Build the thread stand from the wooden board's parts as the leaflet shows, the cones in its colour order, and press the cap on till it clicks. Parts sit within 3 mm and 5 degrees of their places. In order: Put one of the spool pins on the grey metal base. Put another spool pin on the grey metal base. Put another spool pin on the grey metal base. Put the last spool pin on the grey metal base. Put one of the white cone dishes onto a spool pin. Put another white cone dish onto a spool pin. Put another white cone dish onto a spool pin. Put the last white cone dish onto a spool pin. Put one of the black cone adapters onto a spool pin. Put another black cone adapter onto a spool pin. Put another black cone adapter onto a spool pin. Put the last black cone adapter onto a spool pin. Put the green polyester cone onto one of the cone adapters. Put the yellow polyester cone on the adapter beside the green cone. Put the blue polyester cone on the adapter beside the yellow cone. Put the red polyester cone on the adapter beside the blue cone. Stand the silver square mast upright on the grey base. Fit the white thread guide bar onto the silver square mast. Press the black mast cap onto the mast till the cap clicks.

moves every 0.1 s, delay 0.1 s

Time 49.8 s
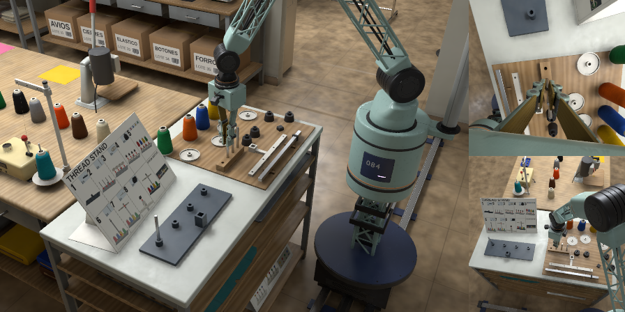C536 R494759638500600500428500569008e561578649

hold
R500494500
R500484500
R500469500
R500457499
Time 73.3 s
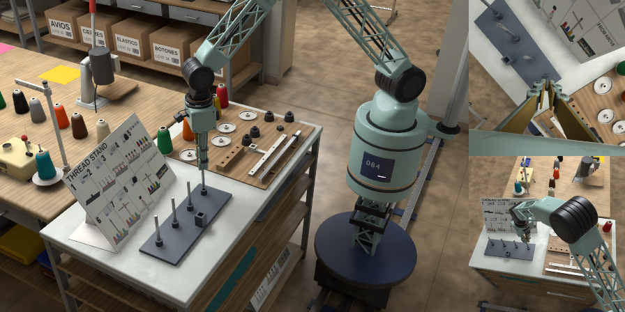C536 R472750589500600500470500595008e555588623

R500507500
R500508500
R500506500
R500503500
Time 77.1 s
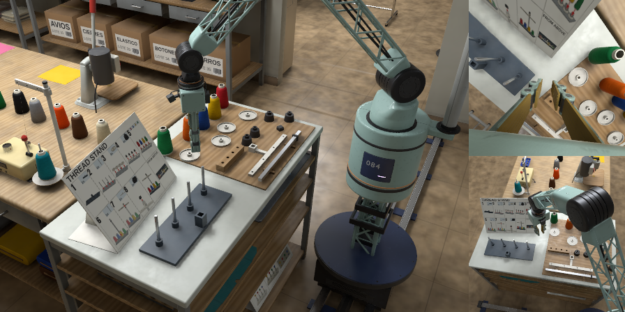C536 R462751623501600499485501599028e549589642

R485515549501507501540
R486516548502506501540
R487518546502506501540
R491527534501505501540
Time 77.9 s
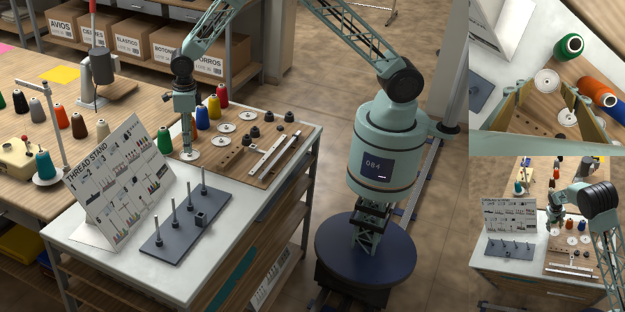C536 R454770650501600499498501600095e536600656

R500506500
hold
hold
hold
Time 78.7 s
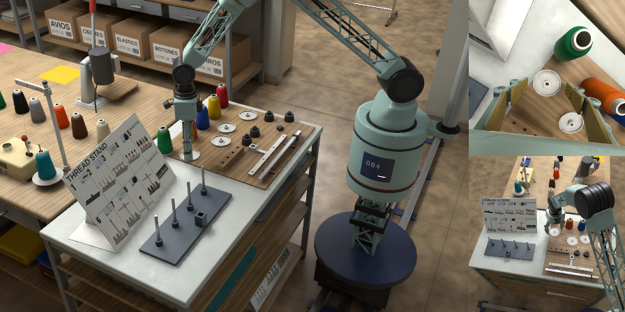C536 R455778650500600500498500600106e532604656

R500509500
R499505500
hold
hold
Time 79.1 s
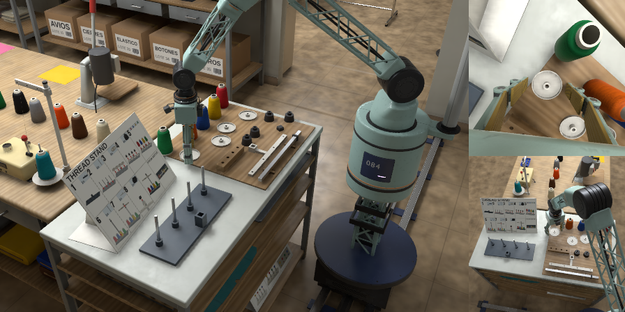C536 R454781650500600500498500600106e531606655

hold
R500500500500500500460
R500500500500500500460
R500500500500500500460
R500500500500500500460
R500500500500500500460
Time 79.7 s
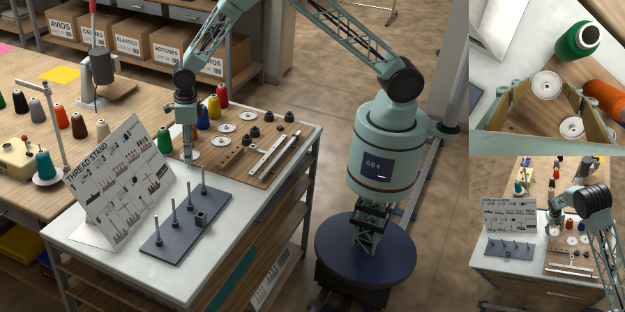C536 R454781650500600500498500600085e531606655

R500500500500500500490
R500499500500500500490
R500489500500500500490
R500477499
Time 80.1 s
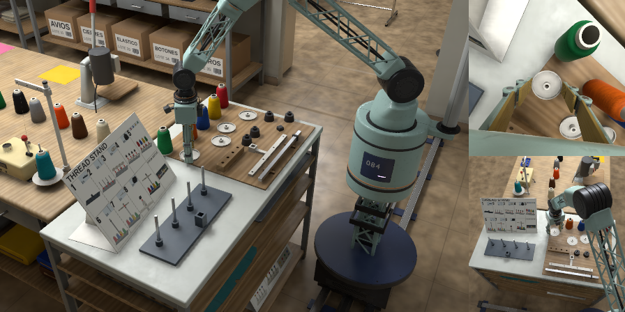C536 R454780650500600500498500600082e532605656

R500463495
R499456488500499499500
R497455476501497499500
R496463465501495499500
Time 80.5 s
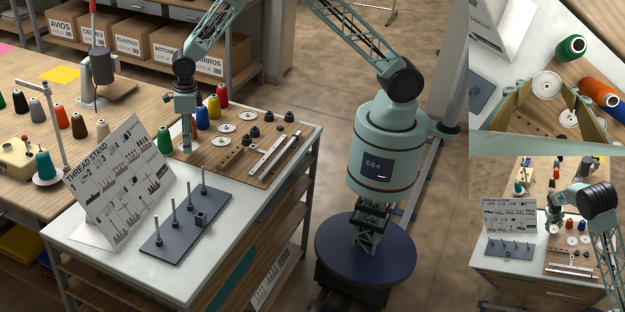C536 R454763646499600500497500600082e540595653

R495475455500494499500
R494484450500493499500
R493490447499493499500
R493492447499493500500
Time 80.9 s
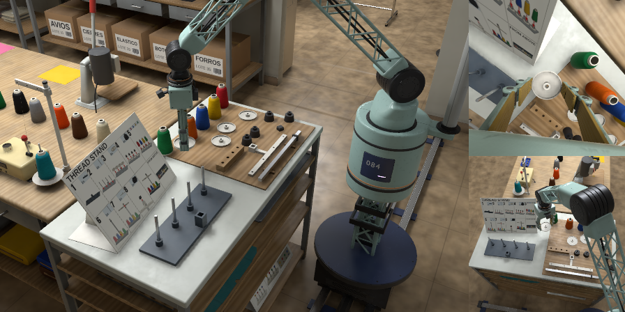C536 R452752626500600501488499599082e543595641

R494493447499493500500
R494493446499493500500
R493493446498493501500
R494492447498494501500
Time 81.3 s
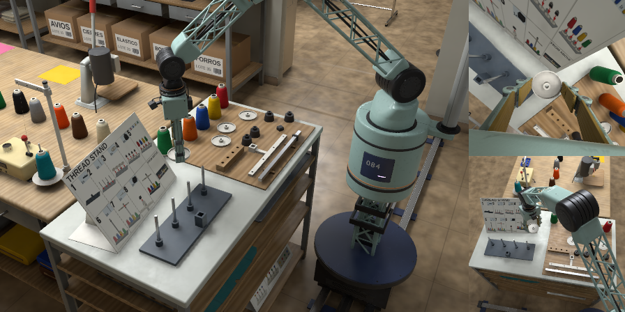C536 R449749603501600502477498597082e542599628

R494493447498494500500
R493494447499493500500
R493493447499493500500
R494492447498493501500
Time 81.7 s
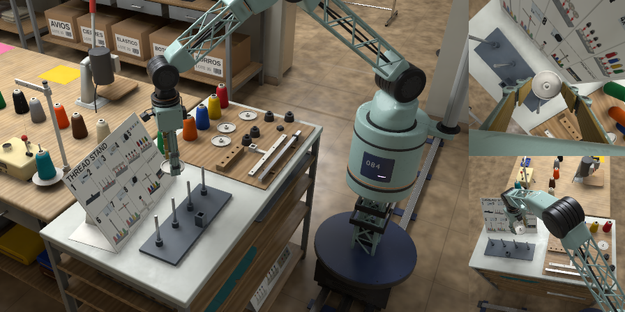C536 R446745579501600502467499595082e541605616

R494493447498493501500
R494492447498493501500
R493493447499493501500
R493493447499494500500
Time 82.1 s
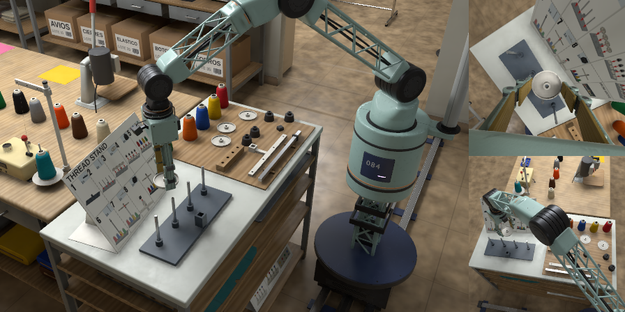C536 R443741556500600501457499590082e540613603

R493494447499494500500
R493495449498493501500
R495503455498494501500
R495513465498496501500
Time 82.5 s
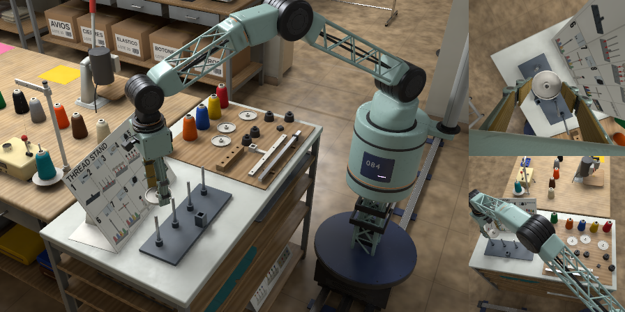C536 R441739533501600501449499586082e537627590

R496518481
R499516495
R500510501
R499506501
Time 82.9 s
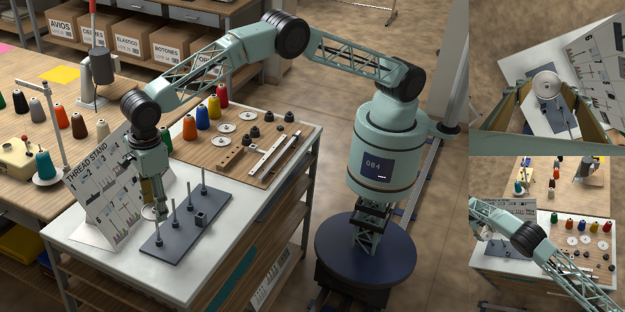C536 R440745526500600501446500584082e536632587

hold
hold
hold
R500501501
hold
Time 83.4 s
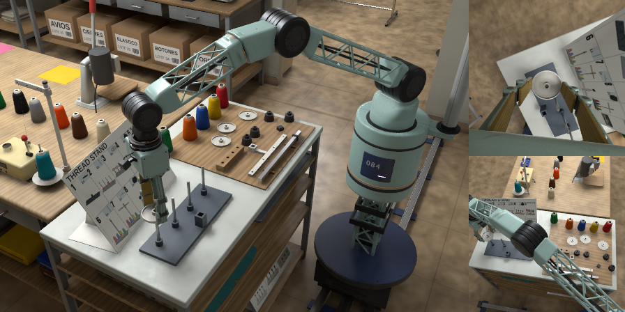C536 R440746526500600500447500584082e536632587

R500502501500499500500
R500504500
R500506500
R500506500
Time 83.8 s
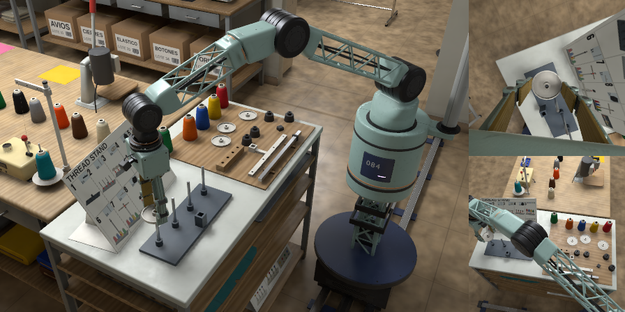C536 R440748526500600500446500584082e536632587

hold
R500501500
hold
hold
R500509500
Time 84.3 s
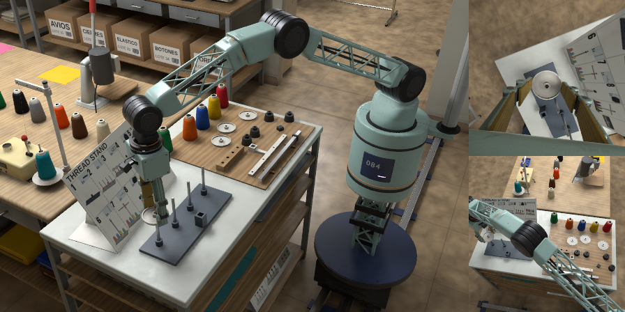C536 R440749526500600500446500584082e535632587

R500518500
R500526500
R500526500
R499527500
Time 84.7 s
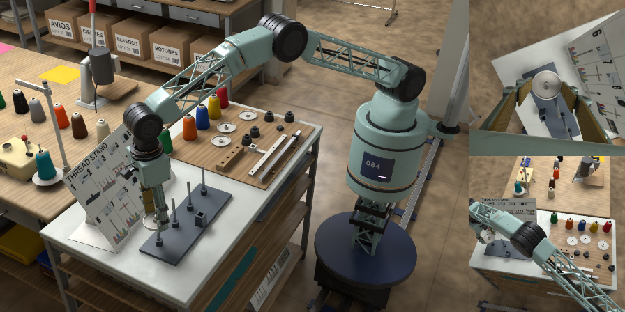C536 R440757526501600500446500584082e534637586

R500527500
R500526500
R500521500
R500515500
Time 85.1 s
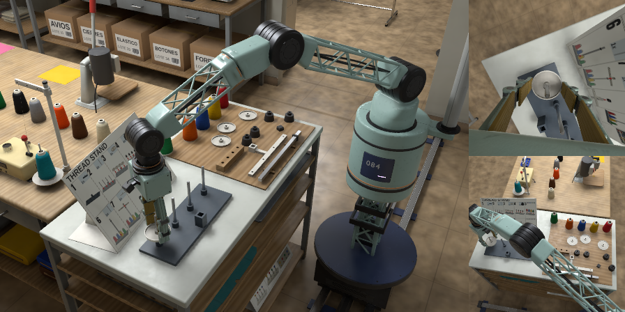C536 R439769526501600500446500584082e532642585

R501511500
R500507500
R500504500
hold
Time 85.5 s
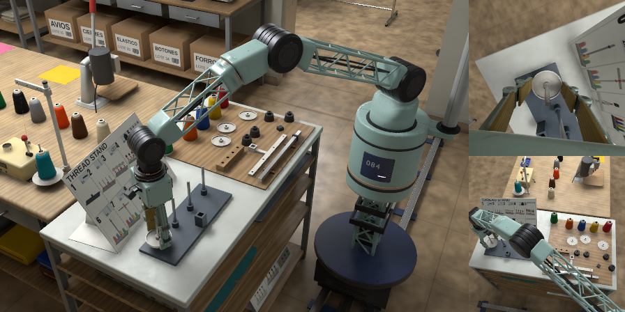C536 R439773526500600500446500584082e531643585

hold
hold
R500500500500500500518
hold
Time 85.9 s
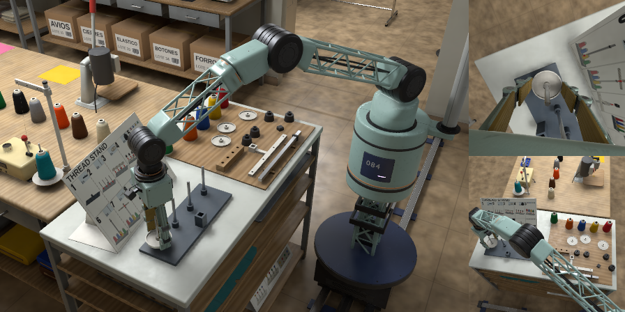C536 R440774526500600500446500584082e531643585

hold
hold
hold
hold
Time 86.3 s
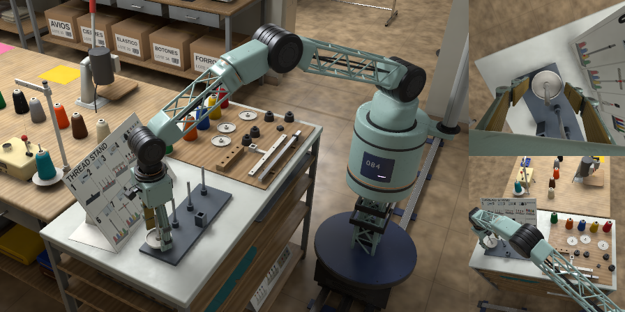C536 R440774526500600500446500584100e531643585

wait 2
R500490500
R500478500
R500463501
R500454504
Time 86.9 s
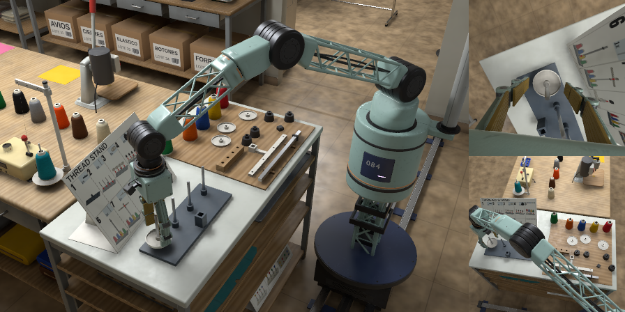C536 R439765526499600500446500584100e533638586

R502450512
R503454521500499500500
R504464532500497500500
R505471541500496500506
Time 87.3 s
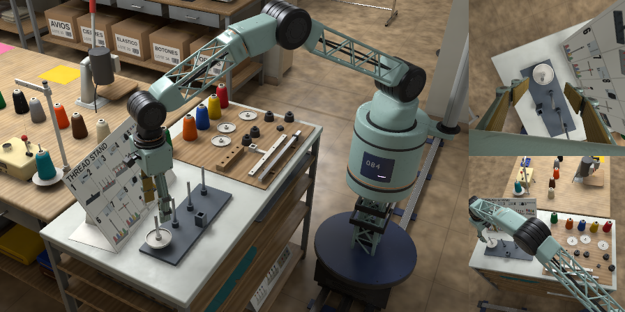C536 R441745535498600499444500583100e538623593

R505480548500497499500
R506486550500497500500
R506490551500496500500
R507490551501496500500
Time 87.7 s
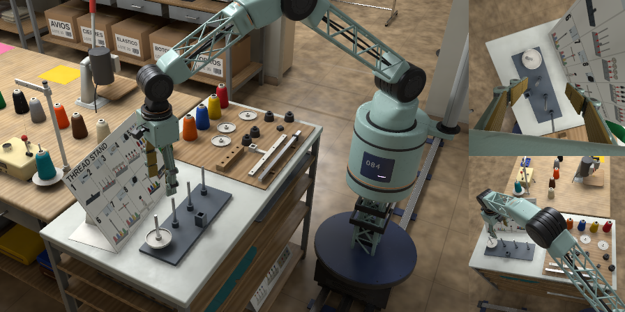C536 R443738557497600497439500579106e543607608

R507491552501496500500
R508492551501496499500
R509493552501495499500
R510496551501494499500
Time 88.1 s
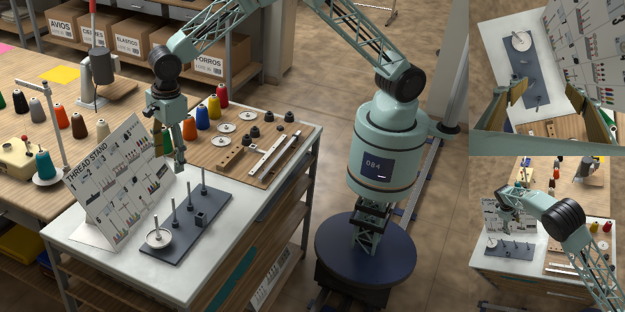C536 R447735580496600496434500575106e548596621

R512498551501494499500
R514499550501494499500
R516502549502493499500
R517503549502492499500
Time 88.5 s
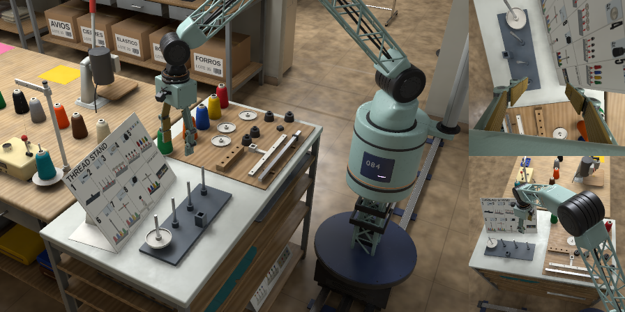C536 R453734602496600495426500568106e552587634

R519506548502492499500
R521508548502491499500
R522510546503491498500
R523512545503490498500
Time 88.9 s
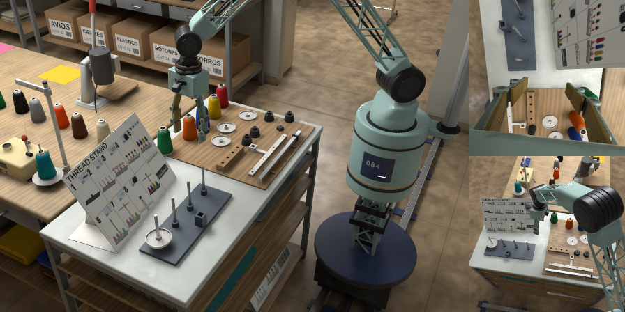C536 R462738623497600496418500557106e557582645

R524513544503490498500
R524513544503490498500
R524513543503490498500
R523513541503491498500
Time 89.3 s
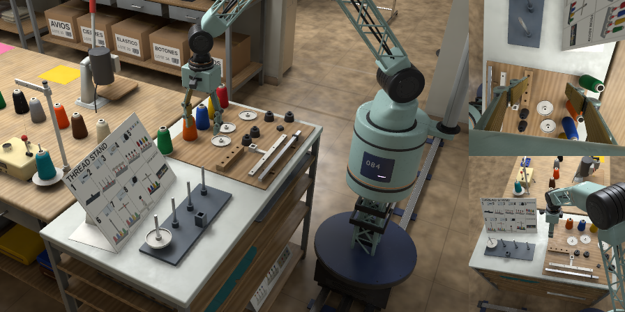C536 R473744643499600498410500543106e560578654

R519510533503492499500
R513507523503495499500
R506503511502498499500
R501501503
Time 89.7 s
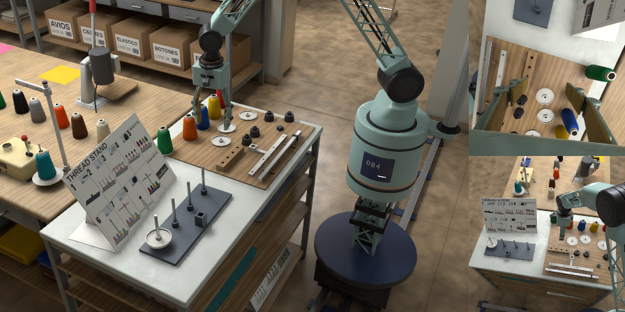C536 R479747654499600499406499535106e561577659

hold
hold
hold
R499505499e499505499
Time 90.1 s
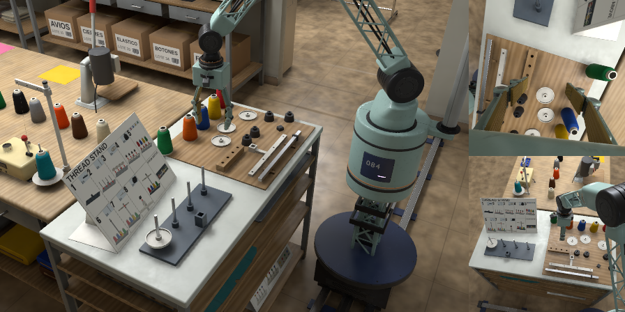C536 R479747653500600500406500535106e561577659

R499512500e499513499
R500520500e499520499
R501525500e498523499
R500525500e498523499
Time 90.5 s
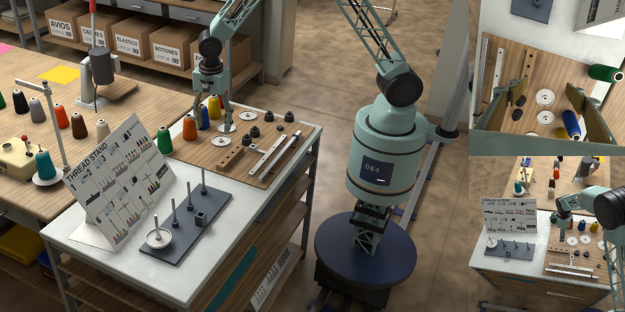C536 R479755653500600500406500535106e560585658

R500523500e499522500
R500521500e500521500
R500519500e501520500
R500515500e503518500
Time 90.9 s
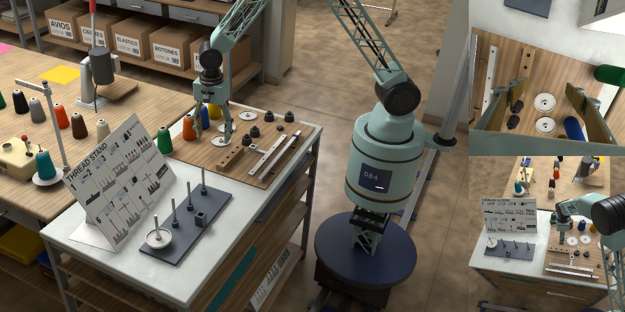C536 R479765653500600500406500535106e560594658

Re504510500
hold
hold
hold
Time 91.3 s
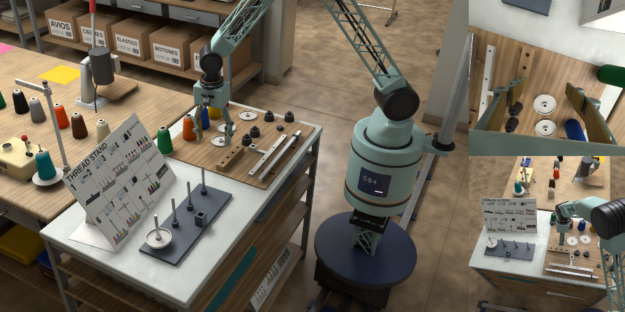C536 R479766653500600500406500535106e561597659

hold
R503500510501499500500
R507498522501497500500
R511494535500495500500
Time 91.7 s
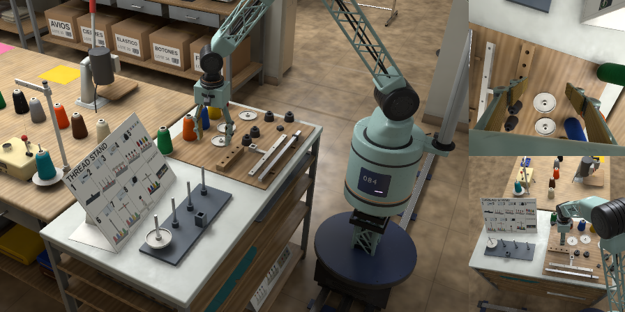C536 R480766658500600501406499533106e562596661

R514493543500494499500
R513502540500494499500
R509511531500495500500
R505515517
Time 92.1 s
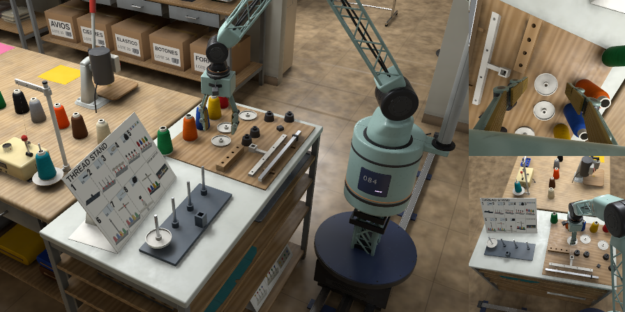C536 R485767674499600499403500525106e564594670

R502514506
R500510499
R500505499
R500502500
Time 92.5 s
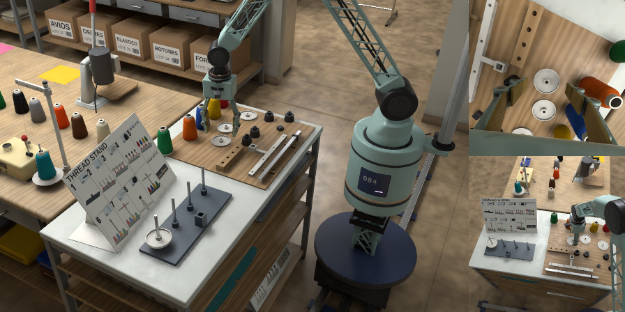C536 R486771676500600500403500524106e562596671

R500501500
hold
hold
R500510499
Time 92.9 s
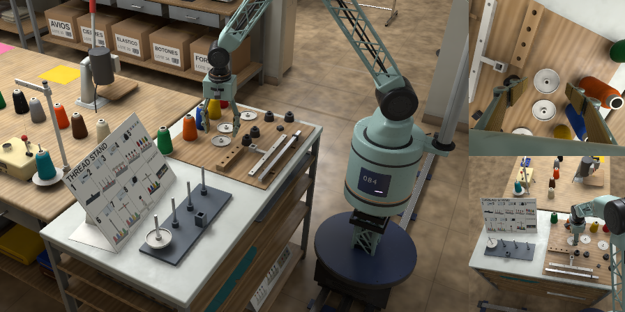C536 R486771676500600500403500524106e562596671

R500520499
R499522500
R500515500
R500509500
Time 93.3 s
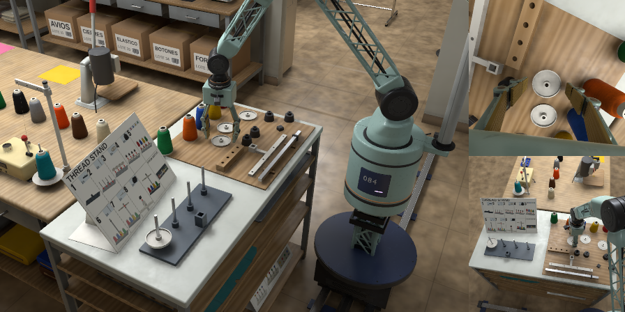C536 R486779676500600500403500524106e556600671

R500505500
hold
hold
hold
R500500500500499500460
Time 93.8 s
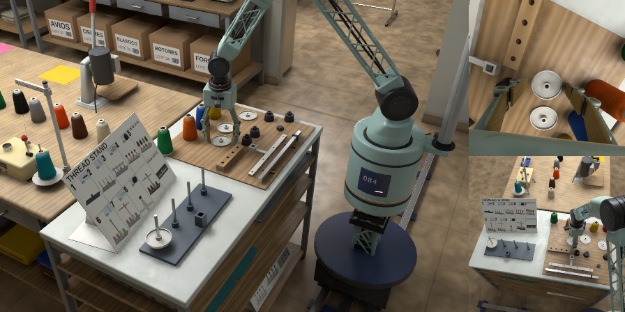C536 R486781676500600500403500524106e556601671

R500500500500499500460
R500500500500500500460
R500500500500501500460
R500500500500500500460
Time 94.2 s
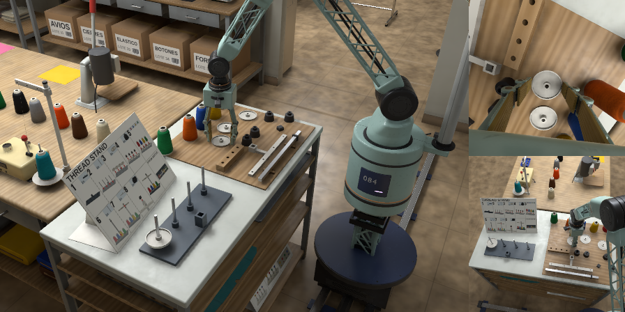C536 R486781676500600500403500524082e556601671

R500500500500500500490
R500494500500500500490
R500484500500500500490
R499470497
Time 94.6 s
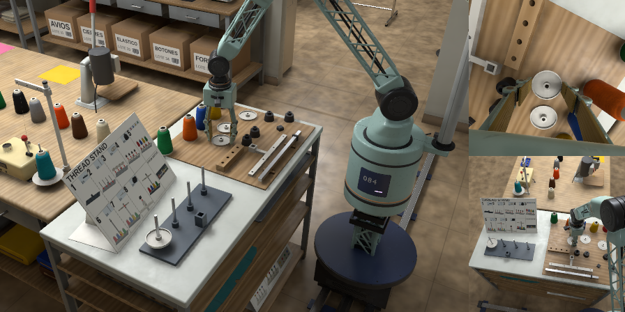C536 R486777676500600500403499524082e558599671

R498458493500501499500
R496455484500503499500
R493459472500505499500
R489468462500506499500
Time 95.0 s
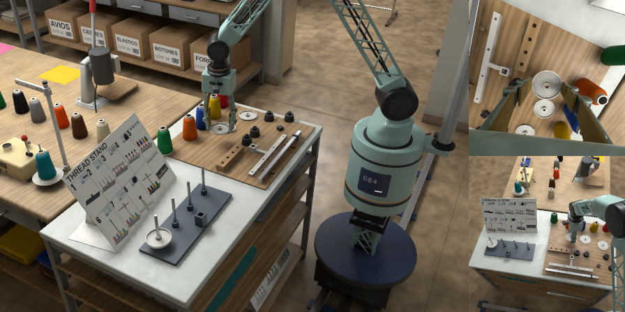C536 R484759669499600500404499528082e569591666

R487478454500507499500
R486486450499508499500
R486491448499508500500
R486492448498508500500
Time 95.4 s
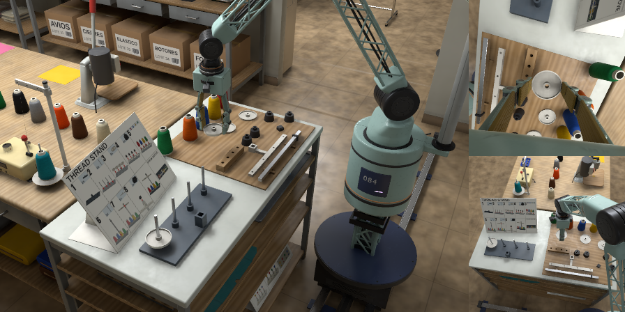C536 R478751648500600502408499540082e569591655

R486492448498509500500
R486492449498509500500
R486493448498508501500
R486492448498508501500
